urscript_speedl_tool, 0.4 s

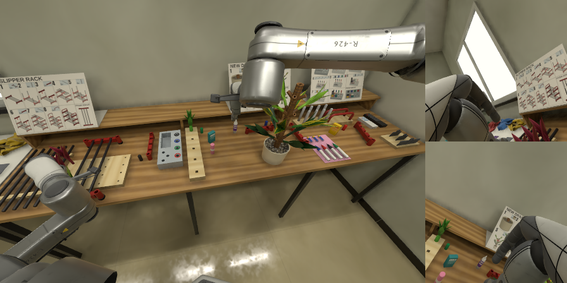R 69 299 459, -5 96 28, 3 -28 96, 14, tips 15 29 134, 17 72 136, 7 47 80, -11 43 71. L -555 451 350, -55 68 48, 63 72 -30, 14, tips 15 -29 134, 17 -72 135, 7 -47 80, -11 -44 71. Base. Camera 713, 0 69 73, 100 0 0

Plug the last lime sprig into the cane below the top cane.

speedl(in_tool([0.000, 0.000, 0.000, 0.00, 0.00, 0.00]), a=5) # right
rq_move(221) # right
set_thumb([0.000, 0.000, 0.000]) # right
set_index([0.000, 0.000, 0.000]) # right
set_middle([0.000, 0.000, 0.000]) # right
set_ring([0.000, 0.000, 0.000]) # right
speedl(in_tool([0.000, 0.000, 0.000, 0.00, 0.00, 0.00]), a=5) # left
rq_move(220) # left
set_thumb([0.000, 0.000, 0.000]) # left
set_index([0.000, 0.000, 0.000]) # left
set_middle([0.000, 0.000, 0.000]) # left
set_ring([0.000, 0.000, 0.000]) # left
set_base([-0.086, 0.246, 0.088])
